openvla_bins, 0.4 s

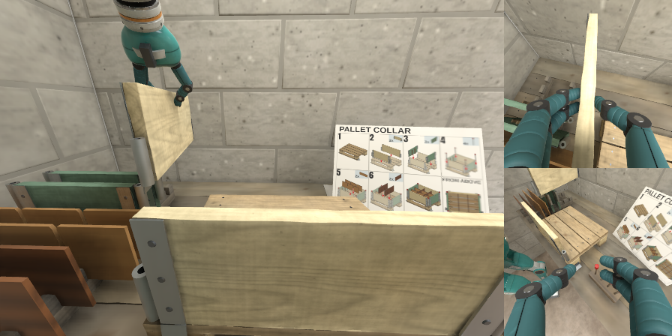R 446 -47 82, -57 42 70, 67 -26 70, 34, tips 0 -26 146, 12 25 147, -12 25 147. L -190 -157 394, -14 48 87, 98 -4 18, 13, tips 0 15 144, 12 -16 146, -12 -16 146. Base. Head 31 21. Camera 1076, 0 -94 -35

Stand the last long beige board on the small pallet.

128 128 128 128 128 128 69 128 128 128 128 128 128 128 128 128 176 134 125 128 208 159 0 128 128 128 128 128 128 128 128 128 128 128 128 128 128
